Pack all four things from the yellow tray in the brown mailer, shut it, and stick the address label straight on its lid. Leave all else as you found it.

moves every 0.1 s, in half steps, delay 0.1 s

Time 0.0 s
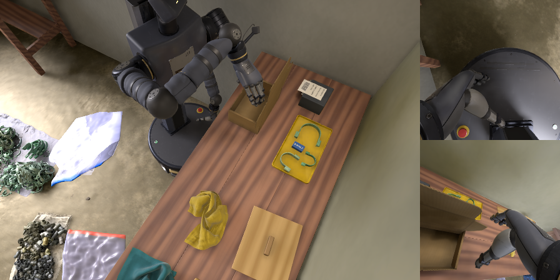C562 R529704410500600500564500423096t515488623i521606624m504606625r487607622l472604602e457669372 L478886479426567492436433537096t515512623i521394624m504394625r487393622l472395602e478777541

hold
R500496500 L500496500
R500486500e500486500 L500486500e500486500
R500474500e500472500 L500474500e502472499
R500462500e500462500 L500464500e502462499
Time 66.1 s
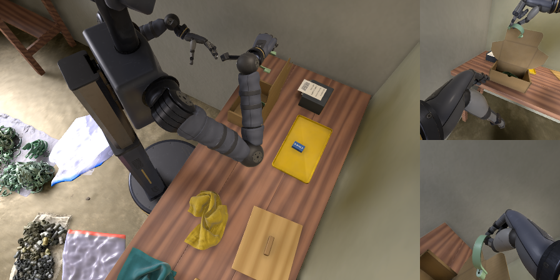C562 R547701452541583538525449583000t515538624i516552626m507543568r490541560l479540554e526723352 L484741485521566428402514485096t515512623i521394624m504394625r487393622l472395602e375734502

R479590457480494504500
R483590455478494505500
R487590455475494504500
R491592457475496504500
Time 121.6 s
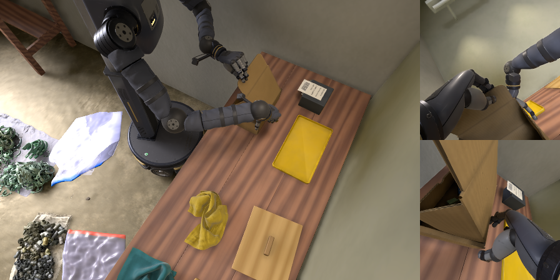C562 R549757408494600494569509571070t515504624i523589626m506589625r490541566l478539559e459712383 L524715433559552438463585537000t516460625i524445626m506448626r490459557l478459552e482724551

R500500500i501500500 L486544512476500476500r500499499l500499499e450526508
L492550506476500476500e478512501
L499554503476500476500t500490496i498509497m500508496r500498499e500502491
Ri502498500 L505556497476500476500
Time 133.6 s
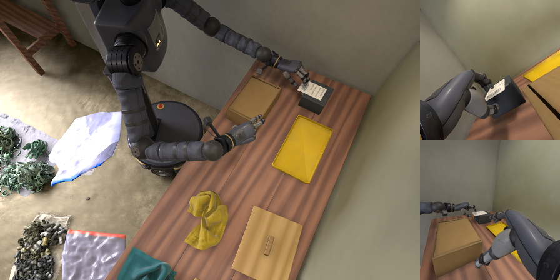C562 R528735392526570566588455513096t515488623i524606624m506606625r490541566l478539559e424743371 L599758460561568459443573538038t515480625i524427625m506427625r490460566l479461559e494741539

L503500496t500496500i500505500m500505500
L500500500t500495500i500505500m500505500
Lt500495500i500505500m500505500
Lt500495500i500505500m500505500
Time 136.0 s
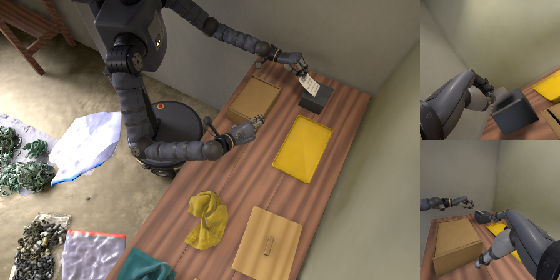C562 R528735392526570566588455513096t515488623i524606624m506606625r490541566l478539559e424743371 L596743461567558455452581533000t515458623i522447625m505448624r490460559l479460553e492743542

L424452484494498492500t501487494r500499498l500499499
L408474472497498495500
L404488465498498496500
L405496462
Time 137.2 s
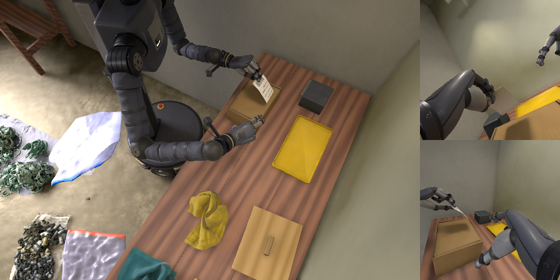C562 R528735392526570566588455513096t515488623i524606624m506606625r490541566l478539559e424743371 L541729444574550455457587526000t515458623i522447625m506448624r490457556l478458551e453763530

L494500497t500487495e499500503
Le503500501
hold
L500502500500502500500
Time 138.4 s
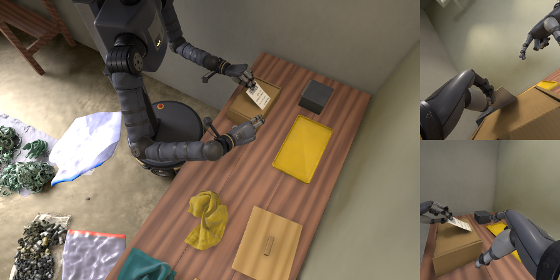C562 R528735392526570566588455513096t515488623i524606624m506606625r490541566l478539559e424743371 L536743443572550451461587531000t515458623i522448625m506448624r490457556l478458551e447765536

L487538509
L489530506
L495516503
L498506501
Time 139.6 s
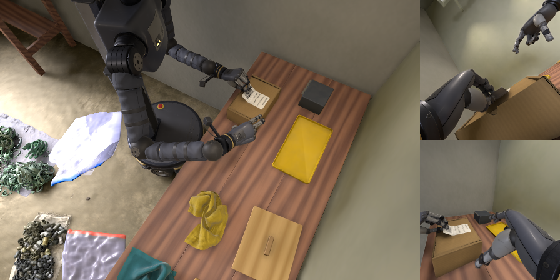C562 R528735392526570566588455513096t515488623i524606624m506606625r490541566l478539559e424743371 L533751446572550451461587531000t514458623i522448624m505448624r490457556l478458551e436766534

hold
hold
L505492497509498513500t500493498i500505498m500504498
L511486494517498527500t501500500i500501500m500501500
L511488494521500532500t500502500i500498500m500498500
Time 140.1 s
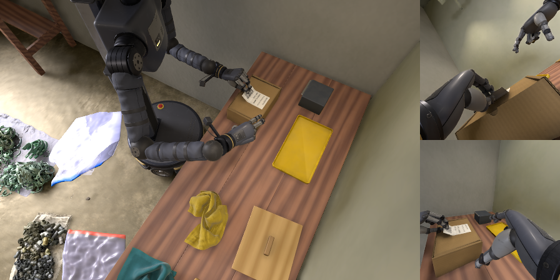C562 R528735392526570566588455513096t515488623i524606624m506606625r490541566l478539559e424743371 L534751445570554453458584533000t514459623i523448624m505448624r490457556l478458551e441766537

L511492494522500533500t500503500i500497500m500497500
L508494494522498533500t499504500i500496500m500496500
L508496494521498532500t500509500i500491500m500490500r500501502l500501501e573474480
L509496491520500533500t500520501i500484501m500483501r500504503l500501504e584464483
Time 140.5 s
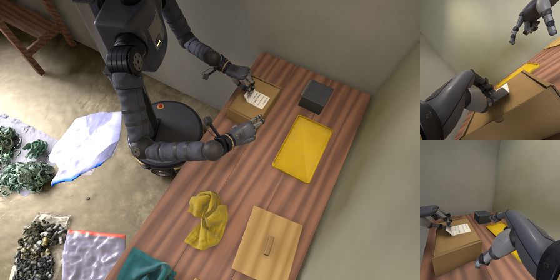C562 R528735392526570566588455513096t515488623i524606624m506606625r490541566l478539559e424743371 L535750445554576464438565545001t514461623i523445625m505445625r490457556l478458551e462761539

L511498492520500534500t501521501m501485501r500501505l500501503e592454485
L512500493522498533500t502519500i501490500r500501504l501501505e585450480
L512502493521498532500t502512499i501496500r500500507l500500503e563458469
L510504493521498532500m501499500r500501505l500500503
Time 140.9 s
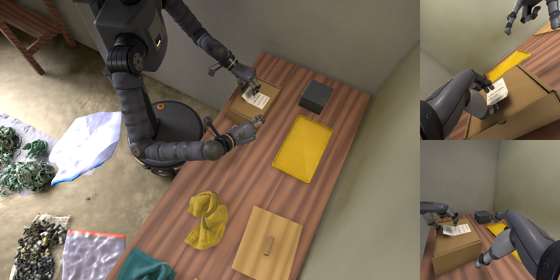C562 R528735392526570566588455513096t515488623i524606624m506606625r490541566l478539559e424743371 L537750443533592478425540553038t515483624i523430625m505429626r490459560l478460555e481752536

L509504495521500532500t501502500r500501504l500500502
L507506496520500533500t500499501
L505510497520498533500t500497501e537460467
L504510495521498532500t500495501l500500501e550446478
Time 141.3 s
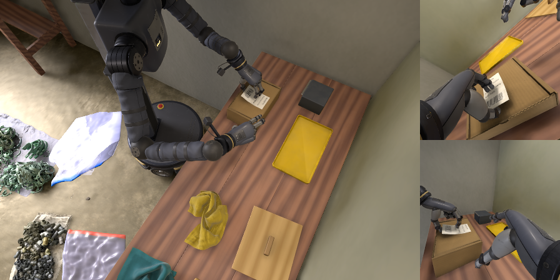C562 R528735392526570566588455513096t515488623i524606624m506606625r490541566l478539559e424743371 L538752443510599494418511556045t516488623i524428625m506428626r490460566l478460558e489745526

L505508497519498528500t500495501e548444484
L504506500511500517500t500495501l500501501e529464491
L501506502504500507500t500493499i500503499m500504499l501501500
Lt501484498i499507499m500507498r500499498l501500498
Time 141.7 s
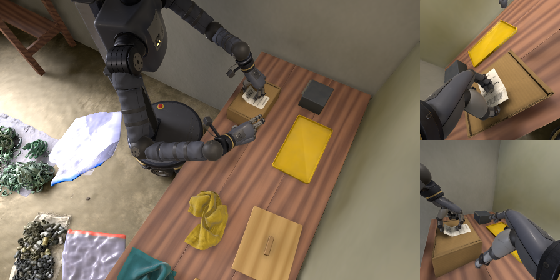C562 R528735392526570566588455513096t515488623i524606624m506606625r490541566l478539559e424743371 L538753442490599507418488556042t515485625i524428625m506428626r490460566l478460559e498734522

Lt501478495i499511498m499511497r500500497
Lt501481496m499507498r500500498
L498502501t500494499i500499500m500499500
L494502506t499511502i501486502m501487502r500500502l500500501
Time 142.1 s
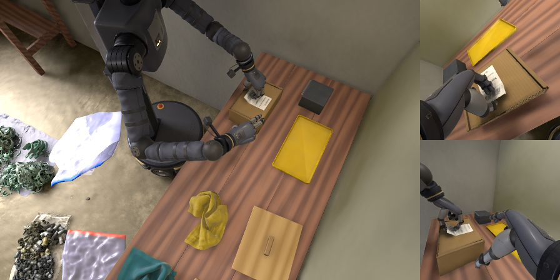C562 R528735392526570566588455513096t515488623i524606624m506606625r490541566l478539559e424743371 L538753443489599507418487555018t516470622i523437624m506436623r490460563l479460557e498734523

L494504506t499522503i501479502m501481502l500500502
L494500506t499524502i501482501m500482501
L492502506t499523501i501482501m500485501r500500501
L494504506t500515500i500485500m500489501l500501501
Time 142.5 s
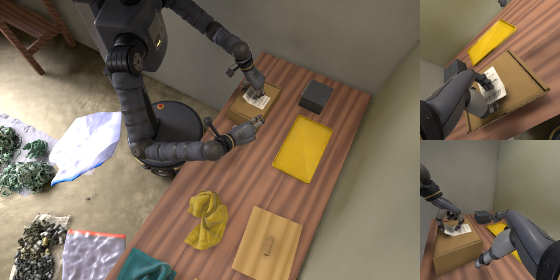C562 R528735392526570566588455513096t515488623i524606624m506606625r490541566l478539559e424743371 L537753443490599507418488555042t515480624i523424625m506422625r491460565l479460559e498735523

L497506504t500502500i500488500
L498504501i500491500
L500490500t500496500e514486504
L504476498500500500500t500498500e524472508
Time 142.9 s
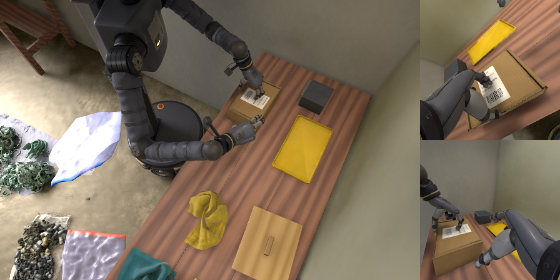C562 R528735392526570566588455513096t515488623i524606624m506606625r490541566l478539559e424743371 L535752444490599507418488556065t515493625i524412625m506414625r491460566l479461560e497735524

L512474493497500495500i500504500m500502500e518476504
L520486487494500489500i500507500m500504500
L529504482493500490500
L530516480494500492500m500503500
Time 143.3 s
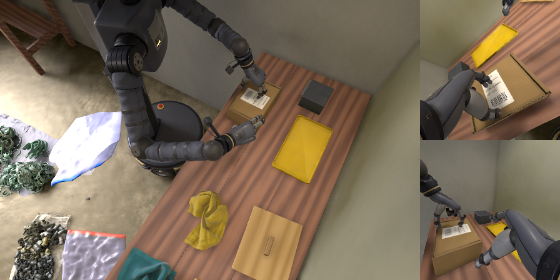C562 R528735392526570566588455513096t515488623i524606624m506606625r490541566l478539559e424743371 L538748443493600505417492556063t515491624i524412625m506413626r491460566l479461560e501731525

L519524488
L505526497i500501500
L498518501498500496500
L496506502497500495500
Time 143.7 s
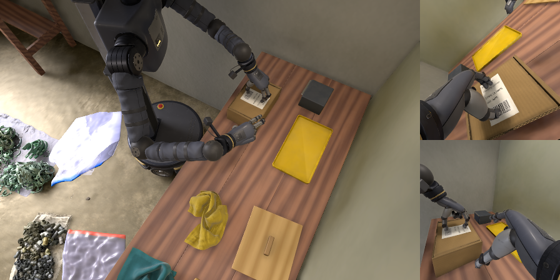C562 R528736392526570566588455513096t515488623i524606624m506606625r490541566l478539559e424743371 L543753440497600502417496556060t515491625i524415625m506416625r491460566l479461560e500732524

L496506502492500489500
L497504504488500481500
L497502504491500487500m500499500
hold
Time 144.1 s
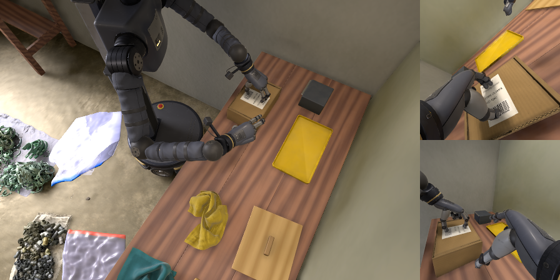C562 R528735392526570566588455513096t515488623i524606624m506606625r490541566l478539559e424743371 L542753440506600496417507556060t515491624i524416625m506416626r491460566l479461560e498735528

L500506500
L500506500
L500502500t500504500i500496500m500496500
L499482503t500514500i500487500m500487500
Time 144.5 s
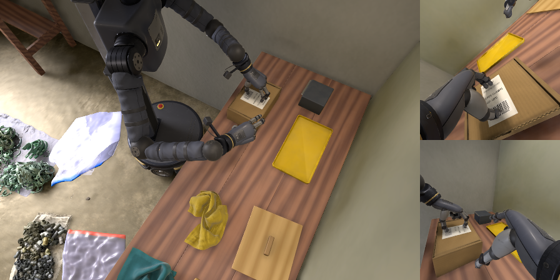C562 R528735392526570566588455513096t515488623i524606624m506606625r490541566l478539559e424743371 L542753440508600495417510556060t515491624i524416625m506415625r491460566l479461560e498736529

L497460504498498496500t501524498i500481500m500480500
L489450506496496484500i500484499m500483500
L479452511493492474500t500509498i500491498
L474460516491490471500
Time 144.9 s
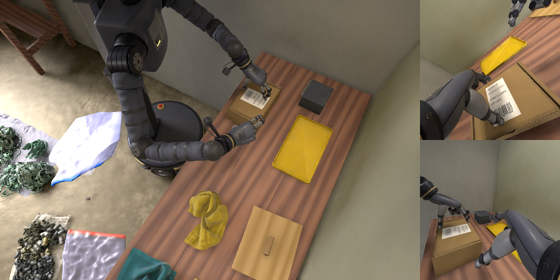C562 R528736392526570566588455513096t515488623i524606624m506606625r490541566l478539559e424743371 L542746440513599493417515554096t515512623i524397625m506397626r491460566l479461560e499735529

L474464516490490469500
L476468515490490469500m500499500e492510520
L475470513490490469500e493510517
L473468514491490466500
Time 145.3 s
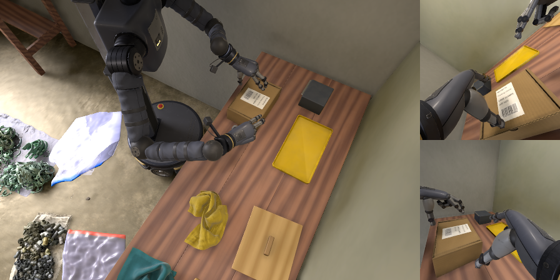C562 R528735392526570566588455513096t515488623i524606624m506606625r490541566l478539559e424743371 L537737444537592488420538546096t515513623i524398626m506394626r491460566l479461560e497738533

L473468514491490466500
L475470513490490469500
L478472514491490471500
L483478511494492476500
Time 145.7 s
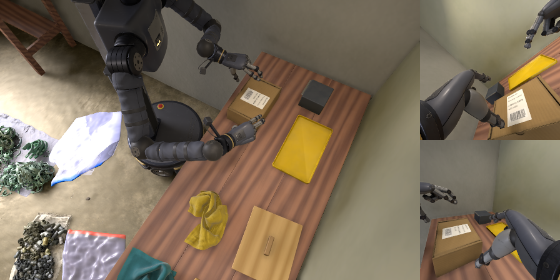C562 R528735392526570566588455513096t515488623i524606624m506606625r490541566l478539559e424743371 L532730446559579485429560536096t515513623i524398626m506394626r491460566l479461560e494741536

L488484507495496482500
L493492504497498490500
hold
hold
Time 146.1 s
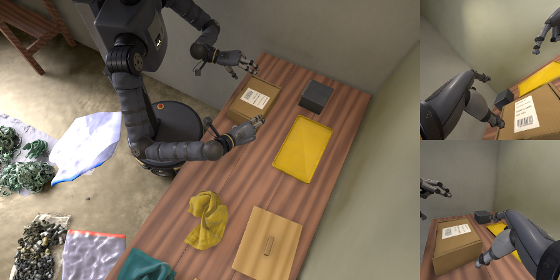C562 R528735392526570566588455513096t515488623i524606624m506606625r490541566l478539559e424743371 L529726448570569485437571531096t515513623i524398626m506394626r491460566l479461560e493742537

hold
hold
hold
hold
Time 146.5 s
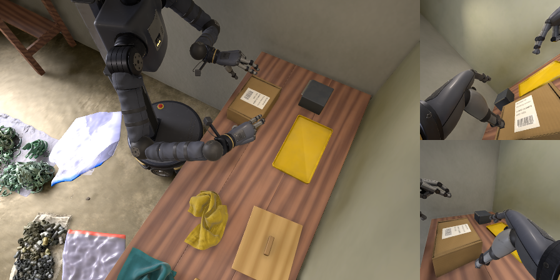C562 R528735392526570566588455513096t515488623i524606624m506606625r490541566l478539559e424743371 L530726448570569485437571531096t515513623i524398626m506394626r491460566l479461560e493742537

hold
hold
hold
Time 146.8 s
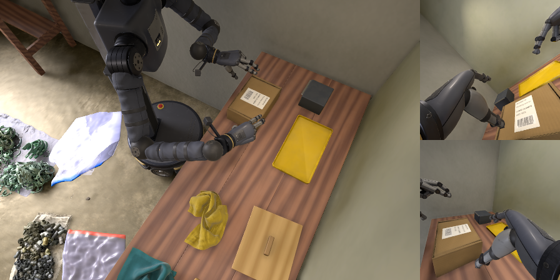C562 R528735392526570566588455513096t515488623i524606624m506606625r490541566l478539559e424743371 L530726448570569485437571531096t515513623i524398626m506394626r491460566l479461560e493742537

hold
hold
hold
hold
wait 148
done
